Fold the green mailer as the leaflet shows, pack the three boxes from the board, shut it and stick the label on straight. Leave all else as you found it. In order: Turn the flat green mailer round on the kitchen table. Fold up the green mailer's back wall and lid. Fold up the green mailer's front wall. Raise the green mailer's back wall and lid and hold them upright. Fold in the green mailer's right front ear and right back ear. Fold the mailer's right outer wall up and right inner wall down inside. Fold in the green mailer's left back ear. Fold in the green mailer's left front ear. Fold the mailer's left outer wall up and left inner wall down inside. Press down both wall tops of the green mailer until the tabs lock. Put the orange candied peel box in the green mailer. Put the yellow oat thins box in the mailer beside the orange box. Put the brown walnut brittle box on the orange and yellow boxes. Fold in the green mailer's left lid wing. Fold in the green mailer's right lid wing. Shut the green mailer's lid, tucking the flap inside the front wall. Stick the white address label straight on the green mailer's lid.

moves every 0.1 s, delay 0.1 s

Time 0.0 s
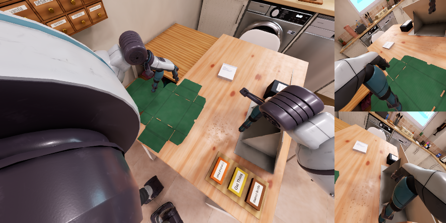C559 R595615312501600500581499558119t521486652i530630654m506630655e634575198 L500617365500600501419501442119t521513652i530370654m506370654e381611314 E555559

hold
E494500
E479499
E457497
E431495
E405493
E381492
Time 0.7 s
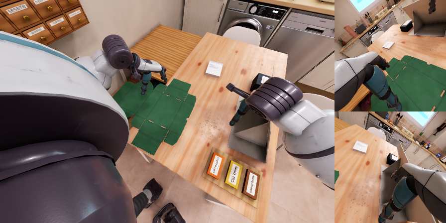C558 R578615328501600500568499573119t521486652i530630654m506630655e639575225 L474617362500600501432501427119t521513652i530370654m506370654e368611288 E543558

E361490
E345489
E333489
E326488
E323488
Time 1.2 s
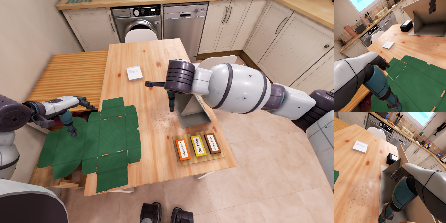C555 R489616352500600501496499600119t521486652i530630654m506630655e605576322 L392618302499600501504501400119t521513652i530370654m506370654e370612174 E498555

E325488
E333489
E345489
E362490
E382492
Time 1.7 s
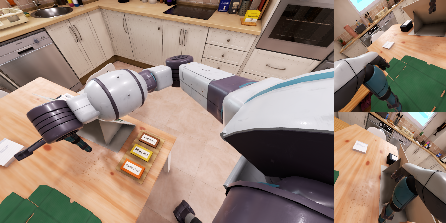C551 R400617293500600501418499558119t521486652i530630654m506630655e495577367 L381619186499600500582501442119t521513652i530370654m506370654e468613090 E445552

E406494
E432496
E460497
hold
hold
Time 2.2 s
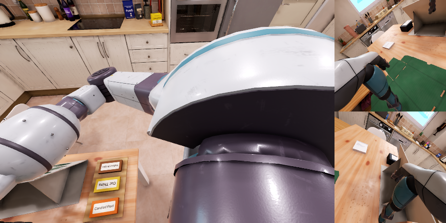C550 R384618244500600500402499519119t521486652i530630654m506630655e439578350 L411620138499600500598501482119t521513652i530370654m506370654e531613088 E421550

hold
hold
hold
hold
R500486499500499500500 L489498503500493500500
R501471497500498501500 L479496506500486501500
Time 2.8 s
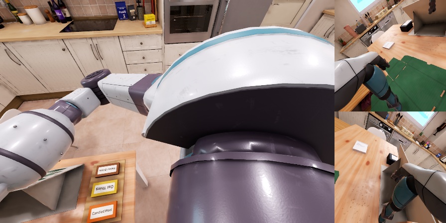C550 R384617242500600500401500517119t521486652i530630654m506630655e438578349 L412620137499600500599501484119t521514652i530370654m506370654e532613088 E420550

R500465496500498501500e491482498 L474496507500483501500
R501468497500498501500e491482498 L474496507500483501500
R501466497500498501500e491482498 L475495507500483501500
R501467497500498501500e492483497 L475495507499483501500
R499466500500497501500 L473494508499484501500
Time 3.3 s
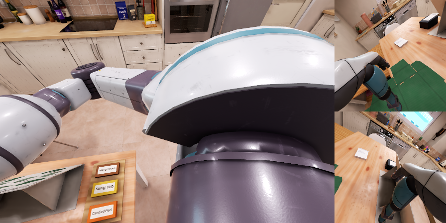C550 R385597240497600500401497513119t521486652i530630654m506630655e433567348 L397617141498600499598502520119t521514652i530370654m506370654e508617089 E420550

R498469506500496501500 L471493511499487502500
R494472520500492501500 L465490517499495504500
R490475535500488502500 L459487522499502505500
R487478547500485503500e539483549 L457484526498506506500
R486482553499484504500e548486552 L457484527498508507500
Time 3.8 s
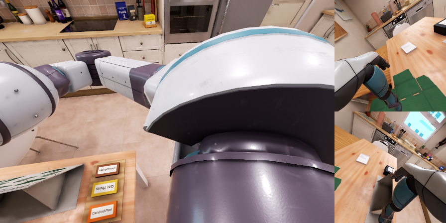C550 R380582253494600501400494495119t521486652i530630654m506630655e442559363 L377611150491600497596509527119t521514652i530370654m506370654e482617093 E420550

R485489555498485503500e553493549 L461485526499508507500
R484498556498487503500e554498543 L466488525500508506500
R483504558498488503500e554498537 L470489524500507506500
R484508559499488503500e552499532 L473490523500507507500
R484508559499488503500e547497526 L474489523500507507500
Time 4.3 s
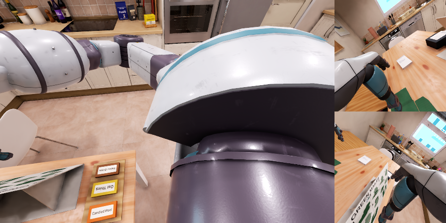C550 R371581283489599497405488470119t521486652i530630654m506630655e469556384 L358604163480598497597520514119t521514652i530370654m506370654e465617100 E420550

R484510559498488503500e543498521 L474490524500507506500
R483509558498489503500e537497517 L474490523500507506500
R483512557498489503500 L476492521500506505500
R483517554498489503500 L481494516500505504500
R482523551498489503500 L487495511500503503500
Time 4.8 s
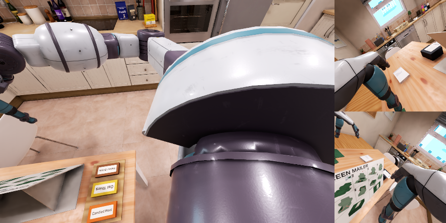C550 R362587314485598491415483450119t521486652i530630654m506630655e487555393 L345599174471596499596529502119t521514652i530370654m506370654e454617107 E420550

R481531546499490503500 L493497506500502502500
R481537544499490503500
R481540542498490503500
R482537539498491503500
R489523524499494502500e495509496
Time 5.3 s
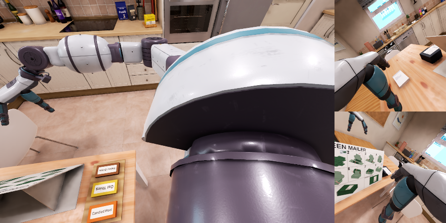C550 R352606337483597483427476436119t521486652i530630654m506630655e488564391 L343598176469595500595531501119t521514652i530370654m506370654e453617108 E420550

hold
R500499499
hold
R500500500
hold
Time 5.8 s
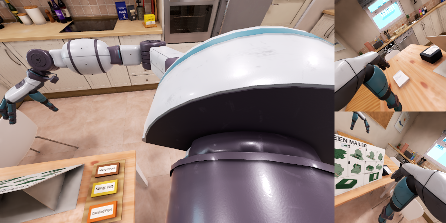C550 R351608339482597483428476434119t521486652i530630654m506630655e487564391 L343598176469595500595531501119t521514652i530370654m506370654e453617108 E420550

hold
R499500501 L500500501
hold
hold
hold
R506478489500494501500
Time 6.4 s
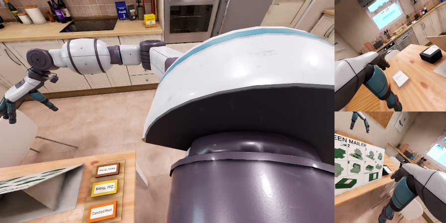C550 R351608340482597483428476434119t521486652i530630654m506630655e487564391 L343598176469595500595531501119t521514652i530370654m506370654e453617108 E420550

R512456477499487501500
R514446472499484501500 L500500499
R513450470499484501500e487489497
R511458467498484501500e483491495
R510467463498483500500e479496492
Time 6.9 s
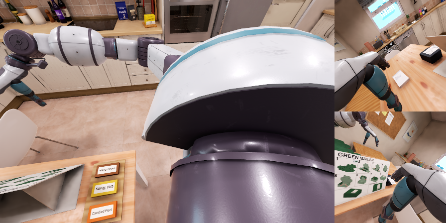C550 R357586327484596478446473420119t521486652i530630654m506630655e482560390 L342598176469595500595531501119t521514652i530370654m506370654e453617108 E420550

R508480457498482500500e474502488
R506486453497482500500e470504485
R506490451497482500500e469506483
R506490451498482500500e469505482
R506489451498482500500e468504479
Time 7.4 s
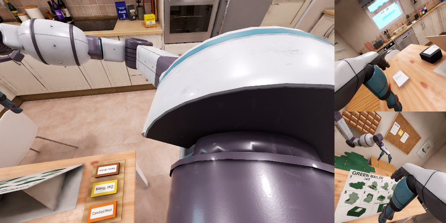C550 R361576302492595471475470408119t521486652i530630654m506630655e467561382 L343598176469595500595531501119t521514652i530370654m506370654e453617108 E420550

R506490451498483500500e467504477
R506490451497483500500e467503476
R506492455498484500500e468503476
R503495472499490500500e480501484
R501498491
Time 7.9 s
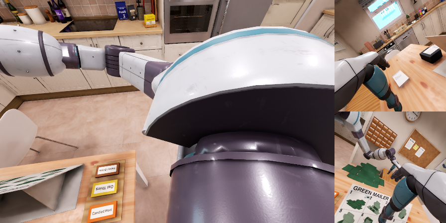C550 R365571277501594467505466406119t521486652i530630654m506630654e451563370 L343598176469595500595531501119t521514652i530370654m506370654e453617108 E420550

hold
R501500502
hold
hold
R499500499
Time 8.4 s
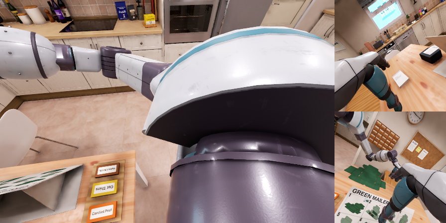C550 R365571276502594466505466406119t521486652i530630654m506630654e451563370 L342598176469595500595531501119t521514652i530370654m506370654e453617108 E420550

R500500498
hold
hold
hold
E502500
E514499
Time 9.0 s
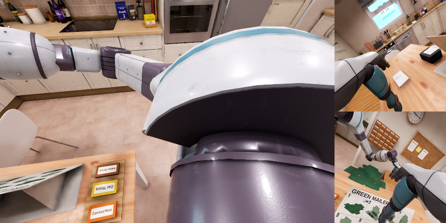C550 R365571276502594466505466406119t521486652i530630654m506630654e451563370 L342598176469595500595531501119t521514652i530370654m506370654e453617108 E420550

E533498
E557496
E581495
E605493
E626492
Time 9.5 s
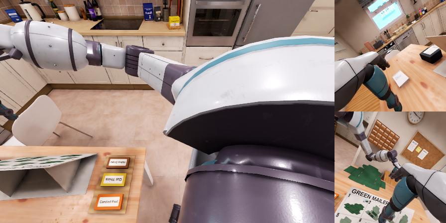C549 R381571309493594467481466408119t521486652i530630654m506630654e488563378 L334599219470595508592531476119t521514652i530370654m506370654e423617125 E435549

E644491
E659490
E671489
E678488
E681488
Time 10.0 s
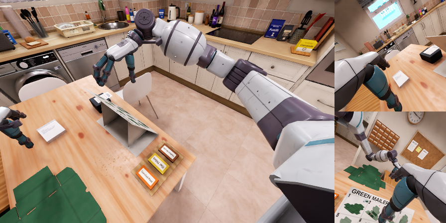C546 R477572373471594483420466451119t521486652i530630654m506630654e601564342 L379600346485595527545531416119t521514652i530370654m506370654e371618217 E482546

E680488
E675488
E666489
E654490
E637491
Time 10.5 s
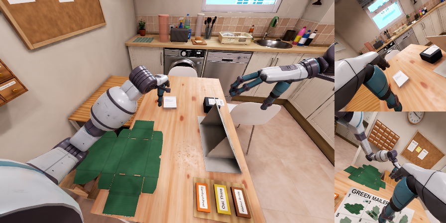C542 R605573334469594514413466537119t521486652i530630654m506630654e651566215 L526601399513595528458531414119t521514652i530370654m506370654e416619330 E537542

E618492
E595494
E571496
E544497
hold
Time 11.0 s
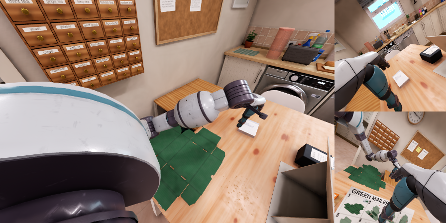C540 R645574263481594528447466578119t521486652i530630654m506630654e620566138 L613602360526595516419531450119t521514652i530370654m506370654e483620361 E569540

hold
hold
hold
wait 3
B497501501
B490502505
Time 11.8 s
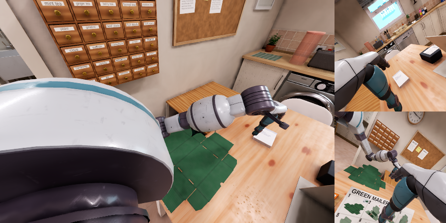C540 R647574256483594529451466580119t521486652i530630654m506630654e616566132 L620602354527595515416531454119t521514652i530370654m506370654e490620361 E572540

B480504511
B469506516
B460509520
B452510524
B445511528
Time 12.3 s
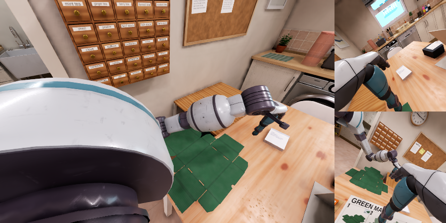C540 R647574256482594529451466580119t521486652i530630654m506630654e615566132 L619602354526595515416530454119t521514652i530370654m506370654e489620361 E572540

B440512530
B437513532
B434513533
B434513534
B435512533
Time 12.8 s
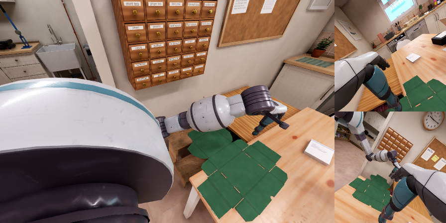C540 R647574256482594529451466580119t521486652i530630654m506630654e616566132 L620602354527595515416531454119t521514652i530370654m506370654e490620361 E572540

B438512532
B442511530
B448510527
B455509523
B464508518
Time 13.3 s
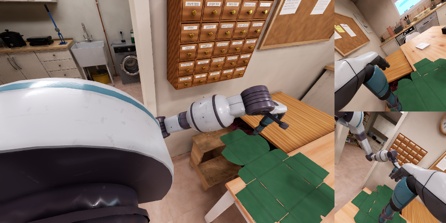C540 R647574256483594529451466580119t521486652i530630654m506630654e616566132 L620602354527595515416531454119t521514652i530370654m506370654e491620361 E572540

B473506514
B483504509
B492502504
hold
hold
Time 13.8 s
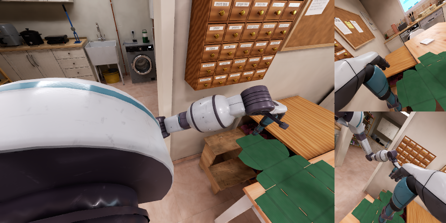C540 R647574256483594529451466580119t521486652i530630654m506630654e616566132 L620602354527595515417531454119t521514652i530370654m506370654e491620361 E572540

hold
hold
hold
hold
hold
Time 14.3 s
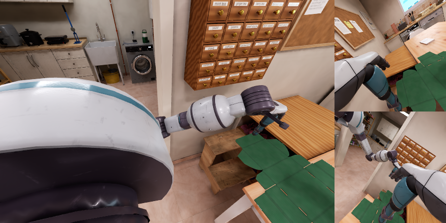C540 R647574256483594529451466580119t521486652i530630654m506630654e616566132 L620602354527595515416531454119t521514652i530370654m506370654e490620361 E572540

hold
E495501
E476503
E446507
E412511
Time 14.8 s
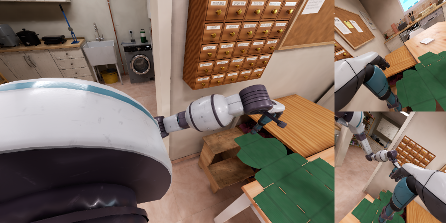C540 R645574263481594528447466578119t521486652i530630654m506630654e621566138 L613602360526595516419531450119t521514652i530370654m506370654e483620361 E569540

E382514
E362516
E353517
E355517
E370515
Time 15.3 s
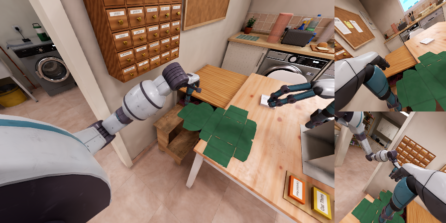C545 R594572344468594510410466528119t521486652i530630654m506630654e652565230 L509600400511595529467531411119t521514652i530370654m506370654e406619321 E531545

E395512
E430508
hold
hold
hold
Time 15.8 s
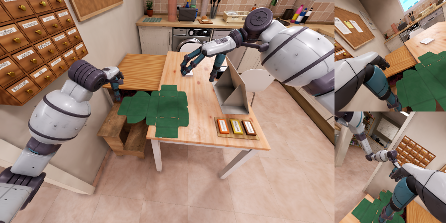C548 R535571373467594495407466486119t521486652i530630654m506630654e636564297 L433599386497595530510531405119t521514652i530370654m506370654e376618269 E505548

hold
hold
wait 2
Le506505500
Le518515500
Le526521501
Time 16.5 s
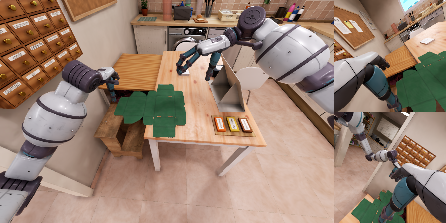C548 R533571373467594495407466485119t521486652i530630654m506630654e636564298 L432599386497595530511531405119t521514652i530370654m506370654e379620268 E504548

L501500500e530522501
Le531521502
Le532520502
Le533519502
Le533517502
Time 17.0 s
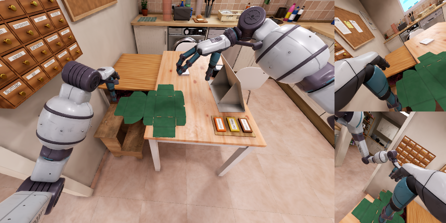C548 R533571373467594495407466485119t521486652i530630654m506630654e636564298 L432599385497595530511531405119t521514652i530370654m506370654e396632269 E504548

Le534516503
Le527512502
hold
hold
hold
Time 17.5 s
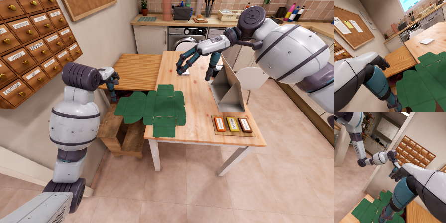C548 R533571373467594495407466485119t521486652i530630654m506630654e636564298 L432599385497595530511531405119t521514652i530370654m506370654e407637270 E504548

hold
hold
L501500500 B501500500
B510500503
B525501507
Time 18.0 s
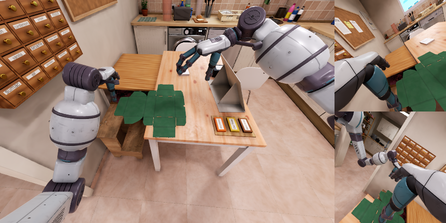C547 R533571374467594495407466485119t521486652i530630654m506630654e636564299 L432598386496595531511531406119t521514652i530370654m506370654e407637271 E504548

B539501511
B545502513
B542502513
B530501509
B513500504
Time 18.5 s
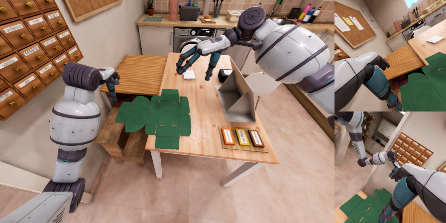C548 R533572373467594494407466485119t521486652i530630654m506630654e636563295 L432600385496595530511530405119t521514652i530370654m506370654e407636267 E504548

hold
hold
hold
hold
hold
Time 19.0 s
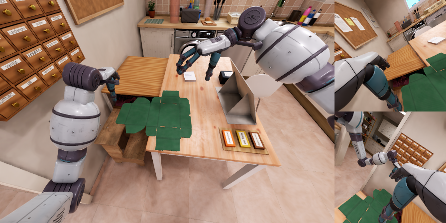C548 R533571373467594495407466485119t521486652i530630654m506630654e636564298 L432599385496595531511531405119t521514652i530370654m506370654e407637270 E504548

hold
hold
hold
hold
hold
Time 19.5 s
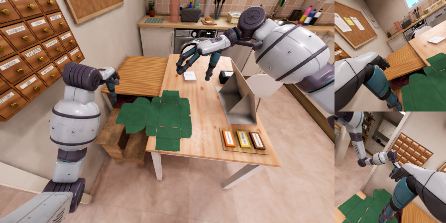C548 R533571373467594495407466485119t521486652i530630654m506630654e636564298 L432599386496595531511531405119t521514652i530370654m506370654e407637270 E504548

Li499500500m500508500
Li496500500m500532494
Li493500499m501562471
Li493500499m502564445
hold
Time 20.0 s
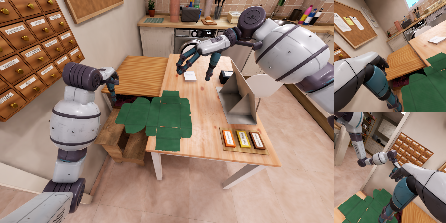C548 R533571373467594495407466485119t521486652i530630654m506630654e636564298 L432599385496595530511531405092t521514652i523371653m507432626e407637270 E504548

hold
Lm501503491
Lm501501493
hold
R497504504500502500500t500502501i500498501m500498500 L502502499t500498501i500509502
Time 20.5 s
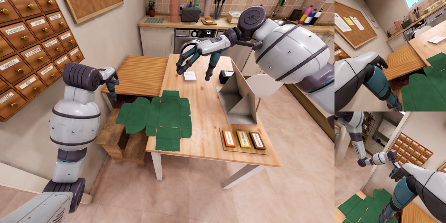C548 R533571373467594495407466485119t521486652i530630654m506630654e636564298 L432599385496595530511531405085t521514652i522371653m509446594e407637270 E504548

R489515517500509500500t500505501i500494501m500494500 L506508494501502500500t500494501i500513502
R482526530500515501500t500509501i500491501m500491500 L511515490501503500500t500491501i500514501
R478530534500517501500t500510501i500490500m500489500 L512518489501503500500t500489501i500512500
R478530535501518500500t500511500i500491500m500489500e490509505 L513517489502503500500t500489501i500511500
R478530535501518500500t500511500i500490500m500489500e491508505 L513517489502503500500i500511500
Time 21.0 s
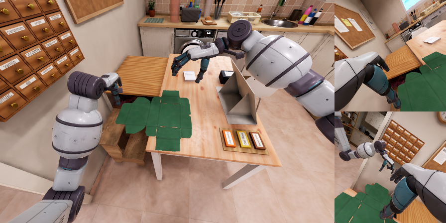C548 R524584388466594502406466508098t522499653i530617655m506618654e631569300 L437606381497595532506533406062t522501655i522390654m509446593e408641261 E504548

R478530534501518501500t500501500i500499500m500499500e489509506 L513517488502503499500t500496498i500511500
R478531534501518501500t500508500i500494500m500497500 L512518488501503499500t500494499i500511500
R477529535502518501500t500502500i500499500m500498500 L512516489501503500500t500491499i500511500
R477531534502518501500t500504500i500496500m500495500 L513518489501504500500t500490500i501511500
R477531534502518500500t500502500m500499500 L513518489502504500500t500489500i500505500
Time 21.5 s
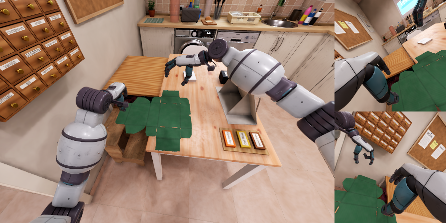C548 R512600407468594514414465538084t522507653i530610655m506611654e623574305 L445615375500594535501535406043t522490653i522407654m509446593e409645249 E504548

R478530534502518500500t500511500i500492500m500497500e481504512 L512517489502503500500t500489500i500504500
R477530534501518501500t500501500i500499500e478503513 L512517488501503499500t500488500
R477530535501519501500t500498500m500498500e474506514 L513517488501503499500t500489500
R477530535502519500500 L513517489502503500500t500498500i501505500m500500499
R477531534502518500500 L513518489502504500500i500499500m500499500
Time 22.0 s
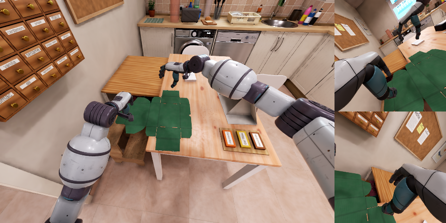C548 R502615424473593523430464562079t522509654i530608655m506608654e612575311 L451624369502593537496538407026t521475653i522411655m509446593e410648240 E504548

R477530535502518500500 L512517489502504500500t500499500i500500501
R477531535501518500500 L512518489501503499500t500498500i500501500
R477531533501517500500 L512519490501502499500t500490499i501511498m500500497
R481532530502516500500 L511521493501502500500t500499500i500500499m500501500
R485531528502514500500 L510525496t499499500i499497500
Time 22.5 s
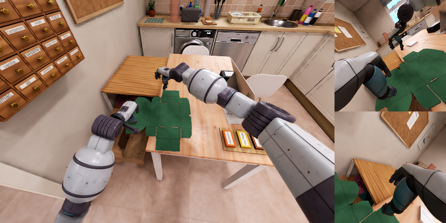C548 R489633444481593531455464581080t522508653i530608655m506608654e584587318 L459635364504592540490540409019t522471653i523418654m509445591e413650226 E504548

R488532525502512500500 L508527499t500502501m500500502
R490532523501511499500 L507529500500499500500
R491533521501511499500 L507529501500498499500
R492529519501510499500e457504502 L506527501
R493524514501507499500e464500502 L505521501501499500500
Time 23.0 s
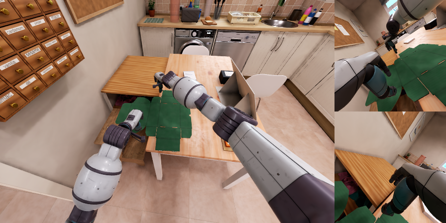C548 R484649456488593534471464589080t522508653i530608655m506608654e560592319 L462650364504592540492540409024t521473654i522412654m509446593e418652219 E504548

R496515510501505499500e473499501 L503514501
R498507505501503500500e485500499 L502506500
hold
hold
hold
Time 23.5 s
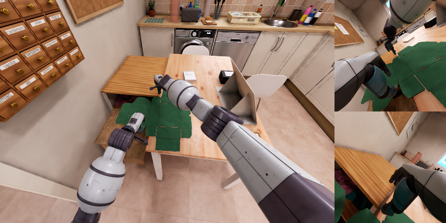C548 R483654459490593536475463590080t522508653i530608655m506608654e553592319 L463654364503591541492541409024t522473654i522412654m509446593e420653217 E504548

hold
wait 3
R501500499 L499500499
hold
hold
hold
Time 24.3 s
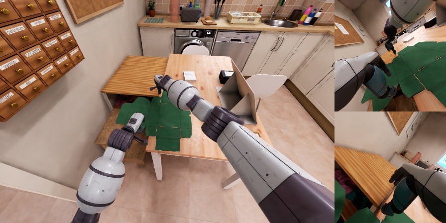C548 R484654459490593536475463589080t522508653i530608655m506608654e554592319 L463654364504591541492541409024t522473654i522412654m509446593e420653217 E504548

R501504501 L500506501
R502508502 L499512501
R502511503 L499515501
R502510503e493495502 L499513502
R502510502e494494503 L499514502
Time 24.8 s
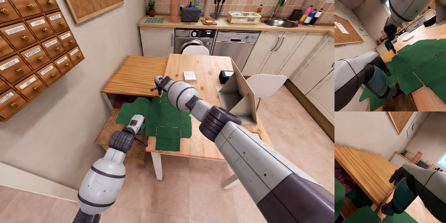C548 R484658460490593536475463589080t522508653i530608655m506608654e551591319 L463659365503591541492541409024t522473654i522412654m509446593e420653215 E504548

R502508502e494495502 L499513501
R501505501e496498501 L500508500
R501504501e498500500
L500501501
hold
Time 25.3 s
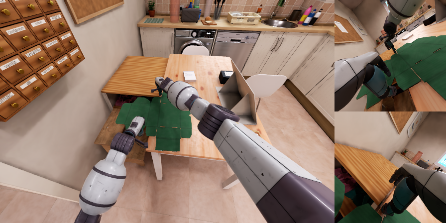C548 R485659461490593535475463590080t522508653i530608655m506608654e549590321 L462663365503591541492541409024t522473654i522412654m509446593e421653215 E504548

Rt499500500
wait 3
L500501501
hold
Rt499499499 L500500501
hold
R501503500 L501500504
R503503498 L503500508
